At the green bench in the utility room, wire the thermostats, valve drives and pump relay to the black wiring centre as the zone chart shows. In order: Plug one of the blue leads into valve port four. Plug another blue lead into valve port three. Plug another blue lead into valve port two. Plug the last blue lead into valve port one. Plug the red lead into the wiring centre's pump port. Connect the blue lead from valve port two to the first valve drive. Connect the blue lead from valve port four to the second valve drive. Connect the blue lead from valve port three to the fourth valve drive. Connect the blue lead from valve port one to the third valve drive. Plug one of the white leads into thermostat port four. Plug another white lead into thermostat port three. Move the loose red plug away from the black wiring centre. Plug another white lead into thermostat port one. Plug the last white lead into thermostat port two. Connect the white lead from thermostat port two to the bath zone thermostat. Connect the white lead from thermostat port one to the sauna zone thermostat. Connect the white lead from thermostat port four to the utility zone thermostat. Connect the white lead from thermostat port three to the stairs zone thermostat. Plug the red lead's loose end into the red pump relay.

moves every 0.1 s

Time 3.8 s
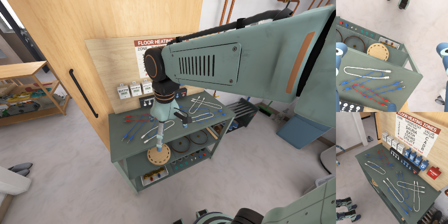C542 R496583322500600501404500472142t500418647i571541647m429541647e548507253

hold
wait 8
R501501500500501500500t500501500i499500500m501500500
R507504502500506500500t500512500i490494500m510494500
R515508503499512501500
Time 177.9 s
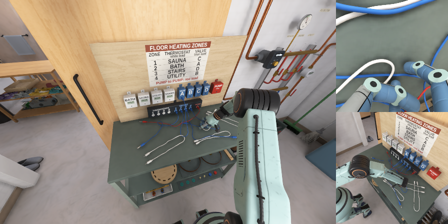C542 R568666397459590516416456532038t500528603i521517648m481516647e570555325

Ri505490498m489494499
Ri503490497m490494498
Ri502489497m493492499
Ri500488498m496491500
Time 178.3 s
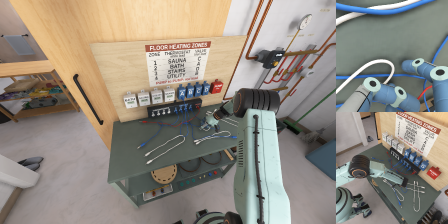C542 R568666397459590516416456532039t500529603i523511645m474512645e570555325

hold
hold
Ri498504502m506501501
Ri495506502m509503501
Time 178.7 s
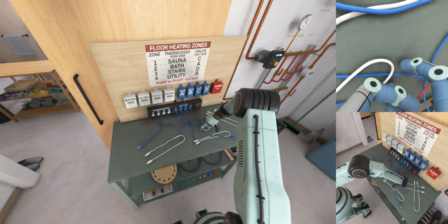C542 R568666397459590516416456532039t500528603i523511646m475513646e570554325

Ri492507502m511505501
Ri492505501m510504501
R498503500i495501501m508499500
R499495500i501495500m502493500
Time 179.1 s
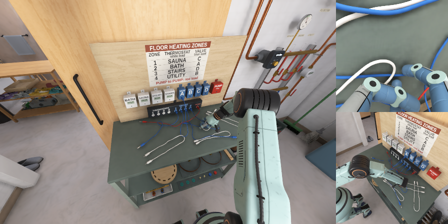C542 R568666397459590516416456532034t500528603i515517648m485518647e570555325

R499487500
R500480500i506495499m492496499
R500480500i505498499m494500499
R500488500
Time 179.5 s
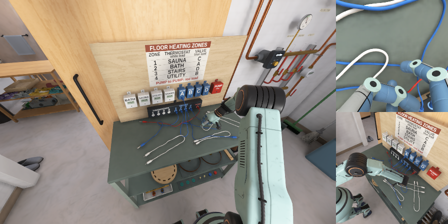C542 R568659397459590516416457532034t500529603i521511647m480512646e569550322

Ri501501500m498501500
hold
hold
R494500502t500477520i500500489m500500489
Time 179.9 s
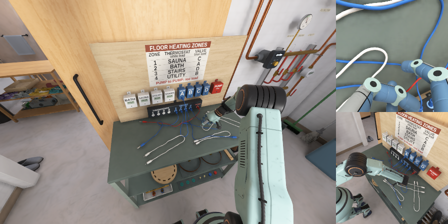C542 R568658397459590515416457532035t500528603i521512646m479512646e569550322

R486501505t500454529
R478502509t500456525i500500489m500500489
R474503510t500473512i499500494m500500494
R477502509t500487505
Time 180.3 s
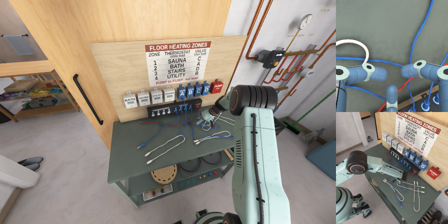C542 R559659400459590515416457532026t500483632i519512634m480511633e565551324

R483501506
R491501503t500496500
Rt500499499
hold
R500500500500500501500
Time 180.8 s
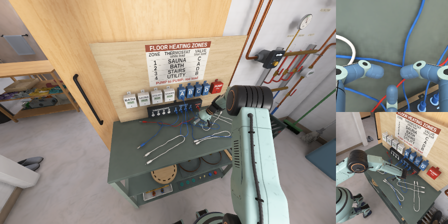C542 R555659402459590515416457532028t500478633i519511633m481511632e562552324

hold
hold
Rt500507502
Rt500508506
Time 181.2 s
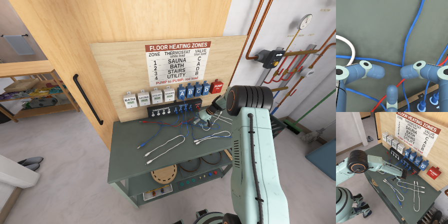C542 R555659402459590515416456532026t500481634i519511633m481511632e562552325

Rt500515498
Rt500519490
Rt500520489
Rt500518487
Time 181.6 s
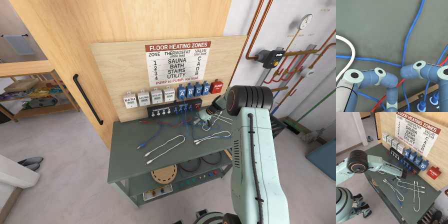C542 R555659402459590515416456532014t500500628i519511633m481511632e562552325

Rt500516486
Rt500515485
Rt500514484
Rt500512485
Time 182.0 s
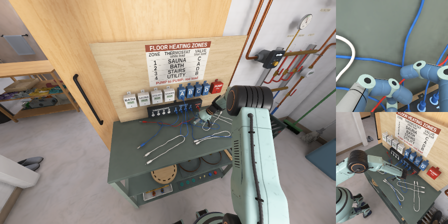C542 R555659402459590515416456532028t500522608i519511633m481511632e562552325

Rt500508490
hold
R500501500
R500507500t500501501
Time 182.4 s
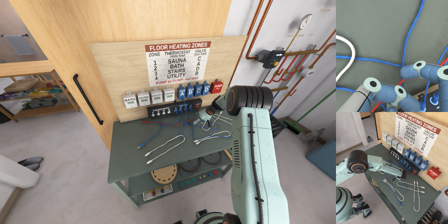C542 R555660402459590515416456532032t500528601i519511633m481511632e563552325

R500513500501501500500
R500515500
R500514499
R500513499
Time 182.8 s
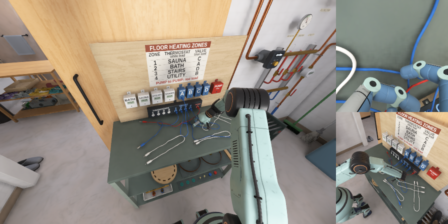C542 R555665402459590516417456533033t500528602i519511633m481511632e563555326

R500511500
R500506500
hold
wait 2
Ri494496502m507496502
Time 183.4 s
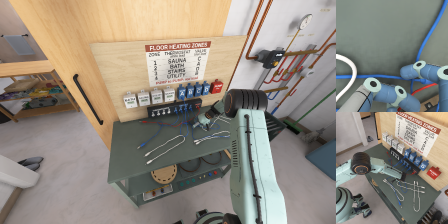C542 R555668401459590516417456533033t500528602i519511633m481511632e563556327

Ri492495499m508495500
Ri492495499m508495500
Ri490494496m510494496
Ri491494496m510495496
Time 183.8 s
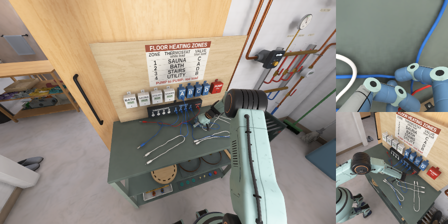C542 R555668401459590516417456533019t500528602i510506632m489506633e563556327

Ri491494495m510495495
Ri491495495m509495495
Ri490496495m510495494
Ri490496494
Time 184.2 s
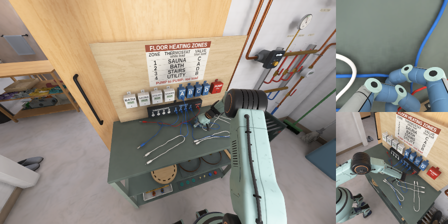C542 R555668401459590516417456533010t500528602i505501630m494501631e563556327

R501501500t500500498i489496493m510496493
Rt500499498m511496493
hold
Ri489497493
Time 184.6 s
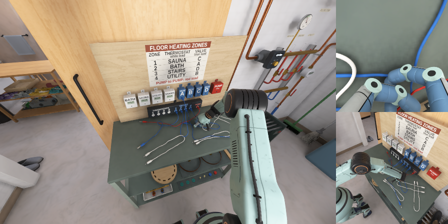C542 R555668402459590517417456533010t500528600i505500631m495500631e563556327

R506502498m511496492
R512501495
R516501494t500501501
R516501494t500501502i488497492m512497492
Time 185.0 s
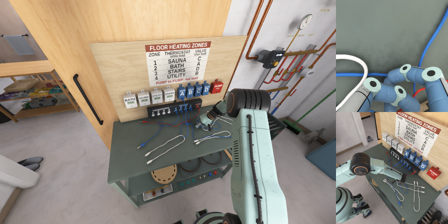C542 R559668400459590517416456533010t500528600i505499631m494500631e565556326

R516500493t500501502m512497492
R516500493
R516500494t500500498
R514500495
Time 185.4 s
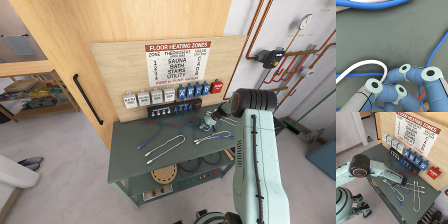C542 R566668397459590517417456533010t500528602i505498631m494499631e569555325

R508500497t500499498
R503500499
Ri488498492
Rt500500501
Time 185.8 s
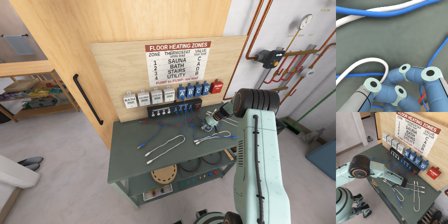C542 R568668396459590516417456533010t500528600i505498631m494499631e570555325

Rt500490515i503505502m497505501
Rt500463530i516513502m486513501
Rt500454529i520516501m482515500
Rt500463519i513511501m488509501
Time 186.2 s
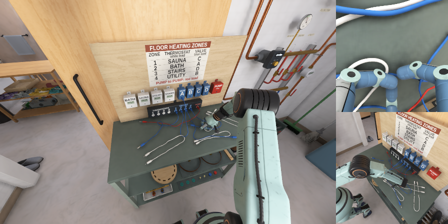C542 R568667396459590516417456533007t500500625i516507632m485508632e570555325

Rt500476509i504504500m496503501
Rt500480508
Rt500479507i498499500
Rt500479508
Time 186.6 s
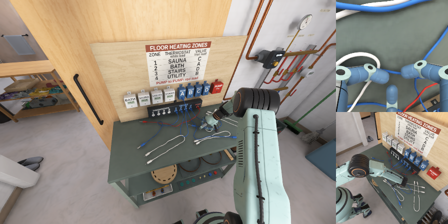C542 R568666397460590517416456533023t500486627i520512632m481511633e569554325

Rt500479508
Rt500479509
Rt500478509
R503506499t500478509
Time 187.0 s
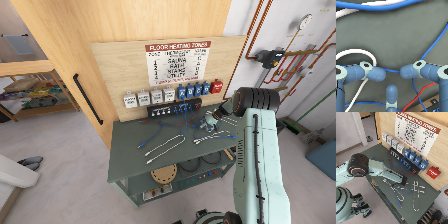C542 R568665397460590516416457533027t500481629i519511632m481511633e569554325

R503499499t500478509
R503491499
R502486499t500485506
R501484499t500493503
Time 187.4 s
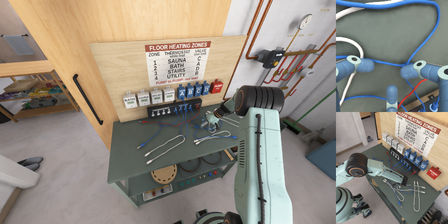C542 R568660396460590516416456533040t500461638i519511632m481511633e568551323

R500489499t500505500
R500496500t500514496
Rt500515495
Rt500511496
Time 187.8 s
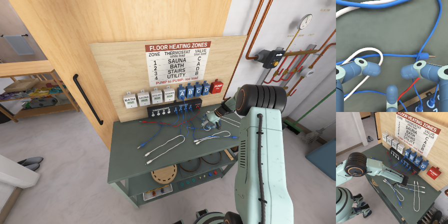C542 R568659396459590516416456533031t500474634i519511632m481511633e569550322

hold
R498500500500499500500t500502499
R491500499500495500500
R481501499500491500500
